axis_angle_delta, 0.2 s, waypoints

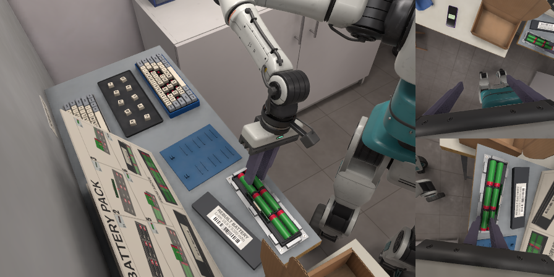R 357 -350 31, 22 -13 -97, 84 -47 26, 25. L 291 92 325, 0 0 -100, 0 -100 0, 128. Base. Camera 766 -168 719, -51 -39 -77, -52 85 -8

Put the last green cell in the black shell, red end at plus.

right position: 0.0 0.0 0.6
left position: 0.0 0.0 0.0
base: 0.0 0.0 0.0
